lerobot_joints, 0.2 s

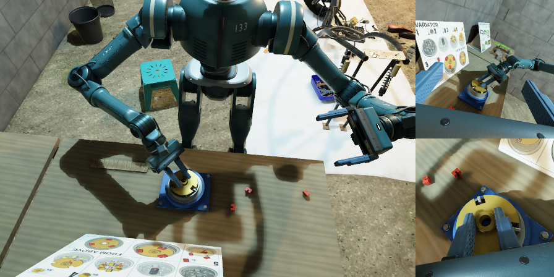R joints 57 48 -68 110 -116 45 7, 512 -80 938, 45 60 -66, 79 -61 -1, 27. L joints 35 51 1 90 -52 80 -42, 485 290 1186, 28 -96 -7, -94 -28 18, 110. Torso joints 405. Base. Camera 858 13 1703, -55 -3 -83, -9 100 2
{"right_j1.pos": 56.6, "right_j2.pos": 47.9, "right_j3.pos": -68.1, "right_j4.pos": 110.1, "right_j5.pos": -116.5, "right_j6.pos": 45.0, "right_j7.pos": 6.8, "right_grip.pos": 25, "left_j1.pos": 35.3, "left_j2.pos": 51.3, "left_j3.pos": 1.0, "left_j4.pos": 90.2, "left_j5.pos": -51.5, "left_j6.pos": 80.0, "left_j7.pos": -41.9, "left_grip.pos": 100, "t1.pos": 404.8, "forward.pos": 0.0, "left.pos": 0.0, "turn_left.pos": 0.0}

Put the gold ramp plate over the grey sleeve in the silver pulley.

{"right_j1.pos": 55.9, "right_j2.pos": 47.8, "right_j3.pos": -68.3, "right_j4.pos": 109.8, "right_j5.pos": -117.0, "right_j6.pos": 44.3, "right_j7.pos": 6.6, "right_grip.pos": 18, "left_j1.pos": 35.3, "left_j2.pos": 51.3, "left_j3.pos": 1.0, "left_j4.pos": 90.3, "left_j5.pos": -51.5, "left_j6.pos": 79.9, "left_j7.pos": -41.9, "left_grip.pos": 100, "t1.pos": 404.8, "forward.pos": 0.0, "left.pos": 0.0, "turn_left.pos": 0.0}
